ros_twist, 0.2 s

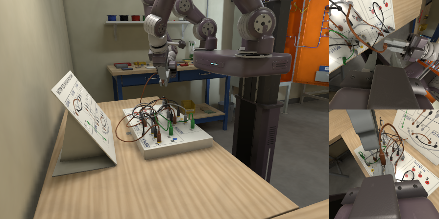R 331 -65 1018, 41 71 -57, 87 -50 -1, 12. L 343 -20 1070, -29 -50 -82, -41 -71 57, 40. Base. Camera 635 876 1210, -29 -90 -31, -95 32 -3

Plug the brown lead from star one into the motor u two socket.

right_twist: {linear: {x: -0.006, y: -0.002, z: -0.002}, angular: {x: 0.00, y: 0.00, z: 0.00}}
right_gripper: {position: 0.000}
left_twist: {linear: {x: 0.000, y: 0.000, z: 0.000}, angular: {x: 0.00, y: 0.00, z: 0.00}}
left_gripper: {position: 0.040}
cmd_vel: {linear: {x: 0.000, y: 0.000}, angular: {z: 0.00}}
